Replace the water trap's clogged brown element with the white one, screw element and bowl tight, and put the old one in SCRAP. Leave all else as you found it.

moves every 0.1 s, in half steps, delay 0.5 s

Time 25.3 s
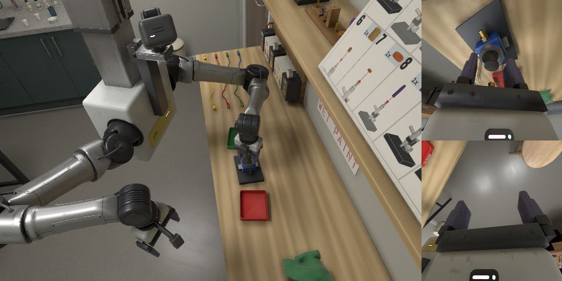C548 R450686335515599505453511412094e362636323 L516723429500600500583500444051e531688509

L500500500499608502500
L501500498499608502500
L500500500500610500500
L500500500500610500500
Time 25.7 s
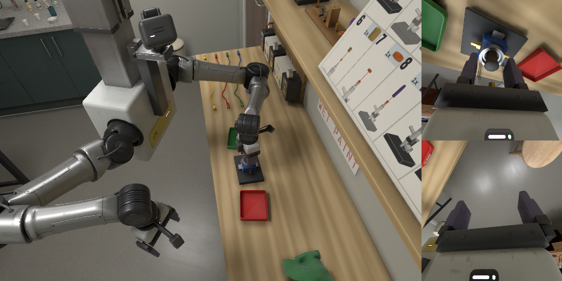C548 R450686335515599505453511412094e362636323 L516723429500600500512500401051e531685509

L500500500498608499500
L500500500498608499500
L500500500500610500500
L500500500500610500500e501484496
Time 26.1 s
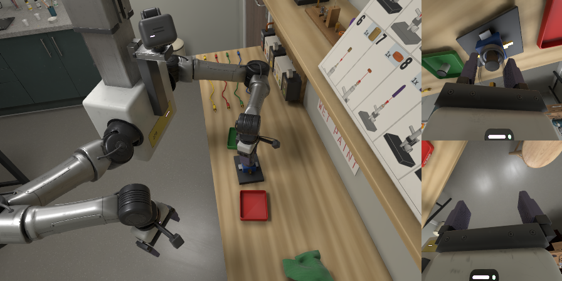C548 R450686335515599505453511412094e362636323 L516723429500600500435500424051e532683509

L500500500500608500500
L500500500500608500500
L500502500500610500500
L500500500500610500500
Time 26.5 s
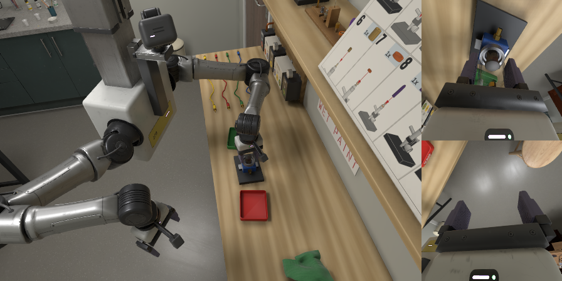C548 R450686335515599505453511412094e362636323 L516723429500600500401500485051e532681509

L500500500500608500500
L500500500500608500500
L500500500500610500500
L500500500500610500500
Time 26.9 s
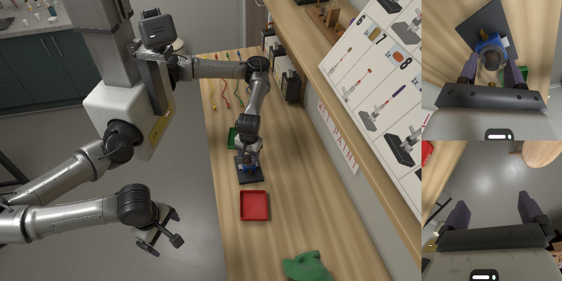C548 R450686335515599505453511412094e362636323 L516723429500600500421500562051e532678509

L500500500500610500500
L500500500500610500500
L500500500500608500500
L500500500500608500500
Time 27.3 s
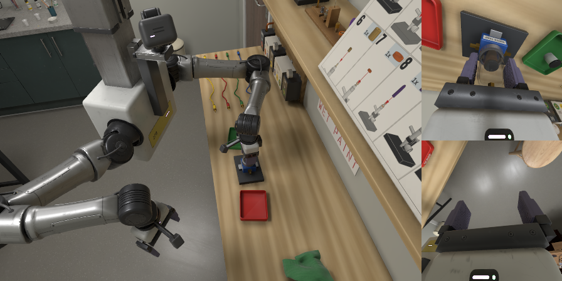C548 R450686335515599505453511412094e362636323 L516723429500600500491500600051e532677509

L500500500500608500500
L500500500500606500500
L500500500500574500500
L500500500500530500500
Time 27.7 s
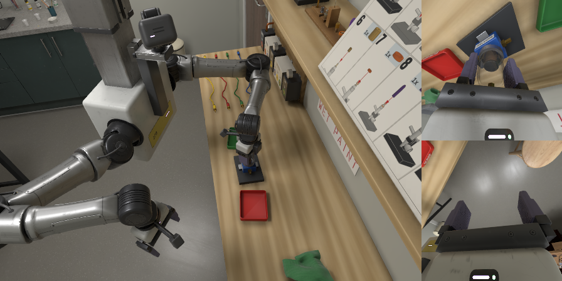C548 R450686335515599505453511412094e362636323 L516723429500600500567500574051e533676509

hold
L500500500500500500460
L500500500500500500460
L500500500500500500460
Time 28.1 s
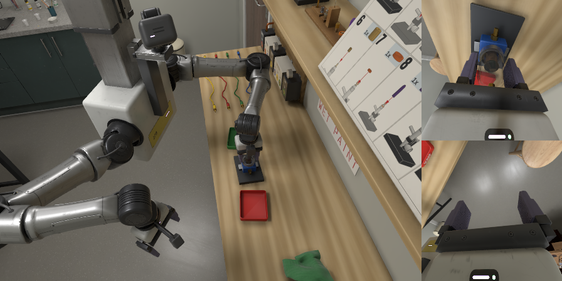C548 R450686335515599505453511412094e362636323 L516723429500600500600500506051e533675509

L500500500500498500460
L500500500500498500490
L500500500500500500490
L500500500500498500490
L500500500500466500500
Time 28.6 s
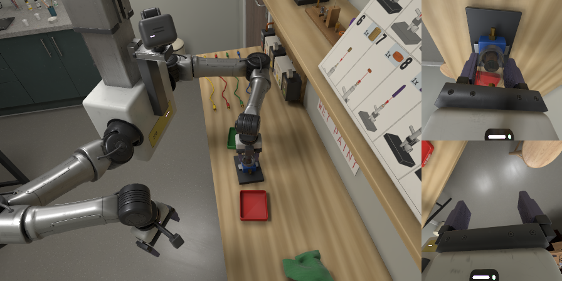C548 R450686335515599505453511412094e362636323 L516723429500600500600500499049e533674509

L500500500500424500500e500500500
L500500500500402500500
L500500500500396500500
L500500500500396500500
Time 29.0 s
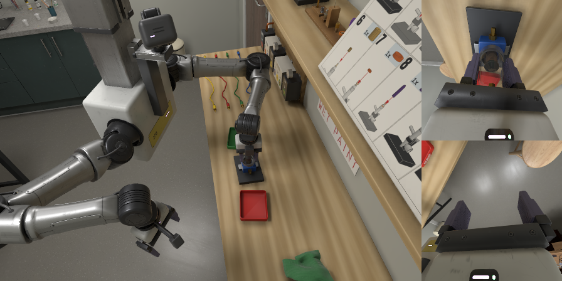C548 R450686335515599505453511412094e362636323 L516723429500600500600500500044e533675509

L502500501500396500500
L502500501500396500500
L502498501500396500500e500500500
L502498501500396500500
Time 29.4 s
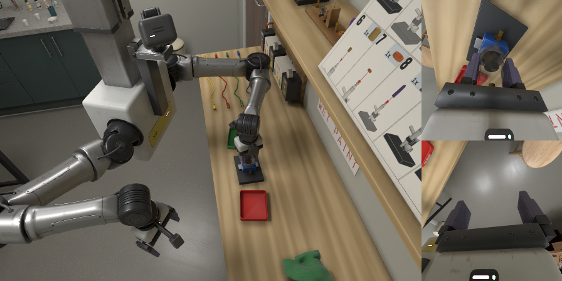C548 R450686335515599505453511412094e362635323 L516723429500600500585500553044e533675509

L502498501500396500500
L502498501500396500500
L501498503500396500500
L501498503500396500500
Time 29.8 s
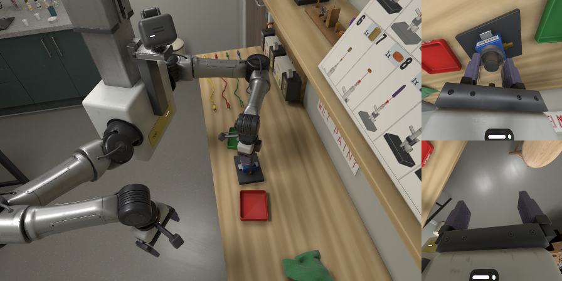C548 R450686335515599505453511412094e362636323 L516723429500600500523500597044e532676509

L501498503499396502500
L501498503500396500500
L501498503500396500500
L501498503500398500500
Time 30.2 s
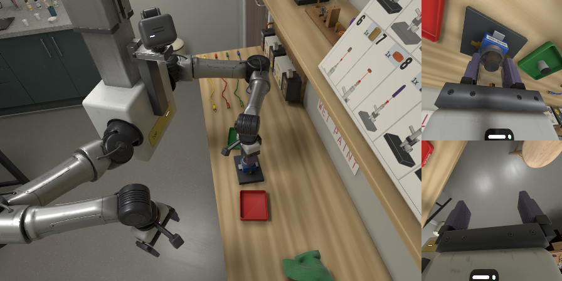C548 R450686335515599504453511412094e362636323 L516723429500600500448500585044e532678509

L501496503500398500500e501500504
L501496503500396500500
L499496502500396500500
L499496502500396500500
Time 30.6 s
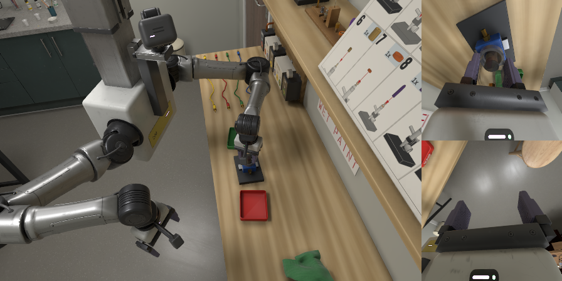C548 R450686335515599504453511412094e362636323 L516723429500600500403500524044e532680509

L499496502500398500500
L499498502500430500500
hold
L500500500500496500500
